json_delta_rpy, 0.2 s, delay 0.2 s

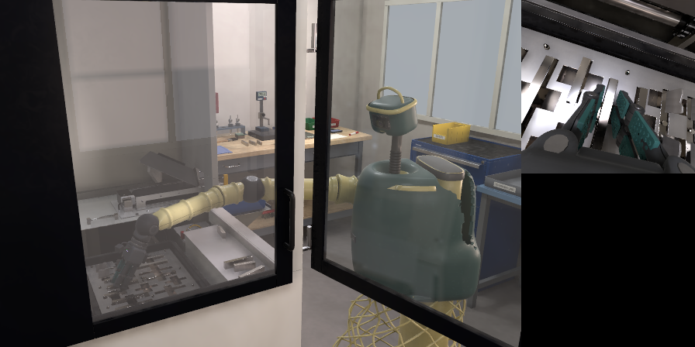R 1102 96 78, 47 20 -86, 38 -92 0, 23. Base. Camera 750 1699 961, -10 -95 -29, -99 11 -1

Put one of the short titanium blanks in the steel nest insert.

{"arm": {"position": {"x": -0.5, "y": -0.4, "z": 3.8}, "rotation": {"roll": 0.0, "pitch": 0.0, "yaw": -0.2}, "grip": 0.24}}
